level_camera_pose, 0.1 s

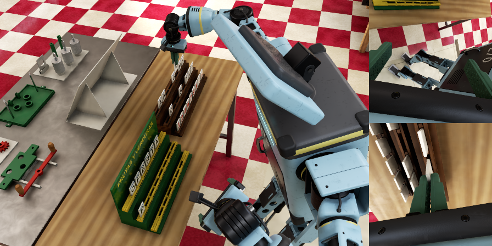R -92 1075 1412, 1 100 0, -95 0 31, 4. L 49 840 504, -14 71 69, 65 -46 60, 110. Base. Camera 1253, -3 73 68, 100 4 0
R477769603501600500405500531004 L512710376486571569565454560110 B500500500

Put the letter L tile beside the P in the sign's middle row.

R477756598501600500405500531000
